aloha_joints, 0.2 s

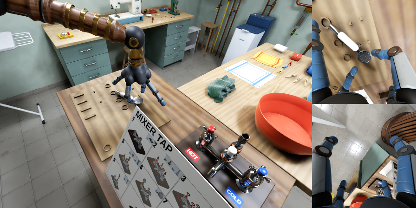R joints -37 104 81 117 74 92 8, 557 -415 323, 0 0 -100, 0 100 0, 195, tips 0 -110 179, 109 0 179, 0 109 179, -109 0 179. L joints 78 93 -108 99 -90 72 57, 601 572 68, 0 0 -100, 81 59 0, 68, tips 0 44 179, 146 0 158, 0 -44 179, -146 0 158. Torso joints 350. Base. Camera 439 43 569, 32 62 -71, 91 -41 4
[1.354, 1.626, -1.877, 1.727, -1.569, 1.261, 0.991, 0.35, 0.000, 0.044, 0.179, 0.146, 0.000, 0.158, 0.000, -0.044, 0.179, -0.146, 0.000, 0.158, -0.638, 1.810, 1.406, 2.036, 1.286, 1.607, 0.147, 1.00, 0.000, -0.110, 0.179, 0.109, 0.000, 0.179, 0.000, 0.109, 0.179, -0.109, 0.000, 0.179, 0.350, 0.000, 0.000, 0.000]

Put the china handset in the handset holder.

[1.358, 1.605, -1.893, 1.718, -1.582, 1.243, 0.983, 0.35, 0.000, 0.044, 0.179, 0.146, 0.000, 0.158, 0.000, -0.044, 0.179, -0.146, 0.000, 0.158, -0.638, 1.810, 1.406, 2.037, 1.286, 1.607, 0.148, 1.00, 0.000, -0.110, 0.179, 0.109, 0.000, 0.179, 0.000, 0.109, 0.179, -0.109, 0.000, 0.179, 0.350, 0.000, 0.000, 0.000]
